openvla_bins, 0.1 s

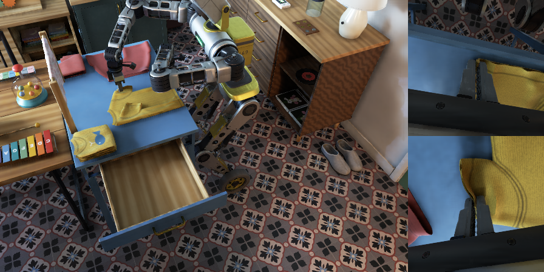R -424 -241 1725, -1 64 77, 39 71 -59, 5. L -176 -266 1749, -1 64 77, 40 71 -59, 4. Base. Camera 1949, 0 -65 -76

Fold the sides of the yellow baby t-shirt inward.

129 127 122 131 127 130 15 128 129 126 131 126 130 14 128 128 128
